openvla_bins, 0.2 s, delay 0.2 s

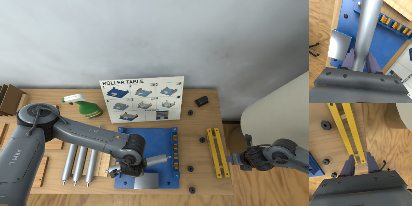R 390 279 748, 0 36 93, 100 0 0, 36. L -78 293 723, 0 37 93, -21 -91 36, 37. Base. Head 0 69. Camera 916, 0 -36 -93

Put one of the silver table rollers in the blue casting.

128 128 128 128 128 128 99 140 137 142 128 135 140 69 128 128 128 128 128
